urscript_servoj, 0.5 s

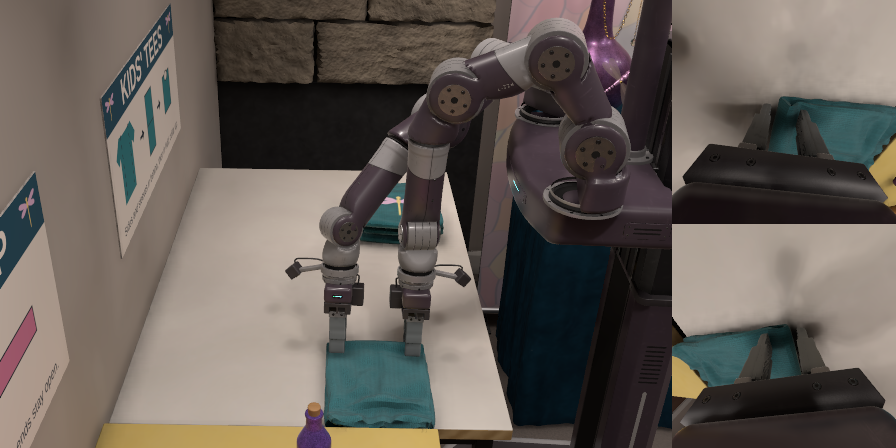R joints -39 80 25 27 17 40 -153, 467 196 23, 0 24 -97, -1 -97 -24, 37. L joints -8 30 74 74 107 -10 -97, 328 191 23, 0 17 -99, -4 99 17, 37. Torso joints 825. Base. Camera 405 1428 967, 5 -87 -49, -100 -6 2
servoj([-0.6824, 1.4048, 0.4357, 0.4709, 0.2961, 0.6996, -2.6672]) # right
rq_move(154) # right
servoj([-0.1357, 0.5209, 1.2935, 1.2953, 1.8639, -0.1747, -1.6899]) # left
rq_move(154) # left
set_torso([0.825])
set_base([0.000, 0.000, 0.0000])

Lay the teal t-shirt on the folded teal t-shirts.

servoj([-0.6865, 1.4554, 0.3968, 0.4459, 0.2766, 0.7151, -2.6483]) # right
servoj([-0.1302, 0.5409, 1.3057, 1.2647, 1.8514, -0.1734, -1.6830]) # left
set_base([0.000, 0.000, -0.0004])
